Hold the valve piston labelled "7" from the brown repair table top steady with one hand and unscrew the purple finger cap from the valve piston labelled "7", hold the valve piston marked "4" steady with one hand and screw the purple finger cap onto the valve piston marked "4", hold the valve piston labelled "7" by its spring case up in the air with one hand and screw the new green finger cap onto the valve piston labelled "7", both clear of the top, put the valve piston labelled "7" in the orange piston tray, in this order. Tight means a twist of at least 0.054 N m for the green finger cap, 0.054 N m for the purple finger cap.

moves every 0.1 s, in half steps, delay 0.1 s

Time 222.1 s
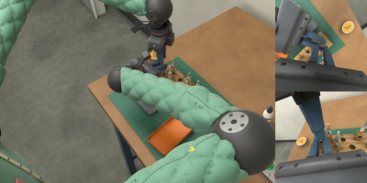C551 R505701439565542563569500428013e534623311 L503692438500600500559500581015e391625495

L499498498501610502500
L498498496500610500500e508520503
L498498496500612500500
L498498496500610500500e508518503
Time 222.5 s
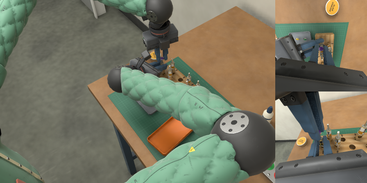C551 R505701439565542563569500428013e534623311 L503692438500600501600500510015e391628495

L499498498499608503500
L499498498499612503500e510516502
L498498496500610500500
L498498496500610500500e504516503
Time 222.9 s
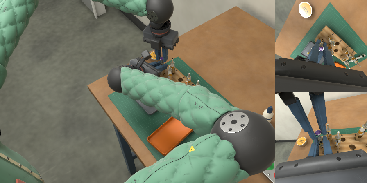C551 R505701439566542563569500428013e534623311 L503692438500600500575501434016e392631496

L499498498500610500500
L499496498500610500500e505514502
L499496498500604500500
L499496498500566500500
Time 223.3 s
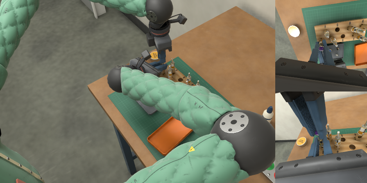C551 R505700439566542563569500428013e534623311 L503692438500600500504500400016e392633496

hold
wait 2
R499498498500500500514 L500496496500500500511
hold
hold
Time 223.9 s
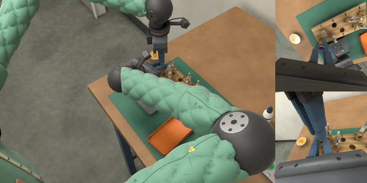C551 R505701439565542563569500428013e534623311 L503692438500600500493500400015e392634496

hold
hold
hold
hold
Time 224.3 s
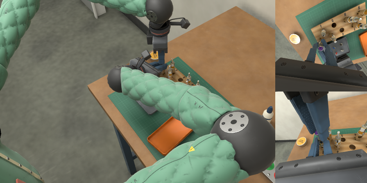C551 R505701439565542563569500428018e534623311 L503692438500600500493500400026e392634496

R499496498
hold
hold
hold
R494492492 L499488498
